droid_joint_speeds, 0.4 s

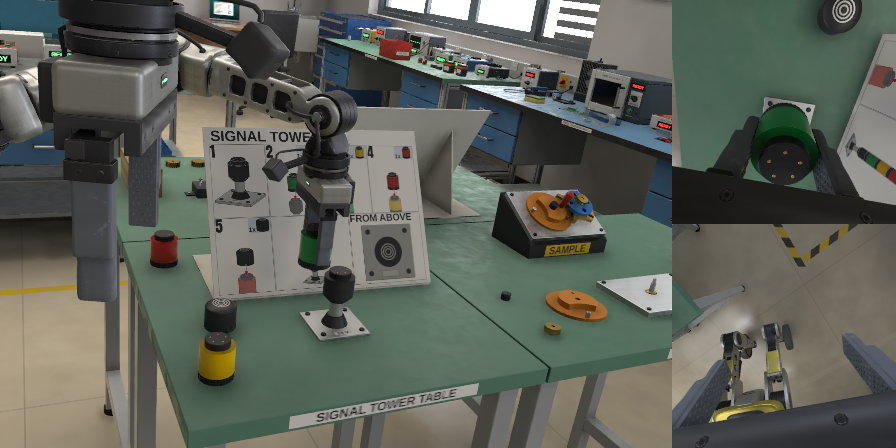R joints -23 135 52 98 -46 100 -138, 366 -243 361, 0 0 -100, 0 -100 0, 110. L joints 113 42 -117 77 -71 83 48, 525 282 145, 0 0 -100, -30 95 0, 49. Torso joints 350. Base. Camera 467 -657 539, 8 93 -35, 99 -5 11

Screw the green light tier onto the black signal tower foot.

[0.00, 0.00, 0.00, 0.00, 0.00, 0.00, 0.00, 0.00, -0.22, -0.22, 0.02, -0.71, 0.06, 0.02, -0.46, 0.60, -0.001, 0.000, 0.000, 0.000]
